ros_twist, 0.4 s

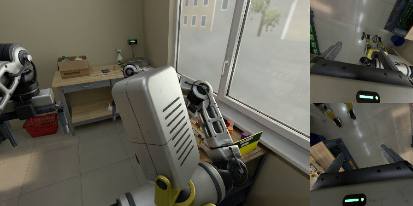R 414 15 469, -13 19 -97, 23 96 16, 110. L 271 299 584, 0 0 -100, 0 -100 0, 110. Base. Camera -186 169 874, 79 -38 -48, -43 -90 0

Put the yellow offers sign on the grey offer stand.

right_twist: {linear: {x: 0.045, y: -0.095, z: -0.035}, angular: {x: 0.39, y: 0.45, z: -0.68}}
right_gripper: {position: 0.110}
left_twist: {linear: {x: 0.000, y: 0.000, z: 0.000}, angular: {x: 0.00, y: 0.00, z: 0.00}}
left_gripper: {position: 0.110}
cmd_vel: {linear: {x: 0.000, y: 0.000}, angular: {z: 0.000}}
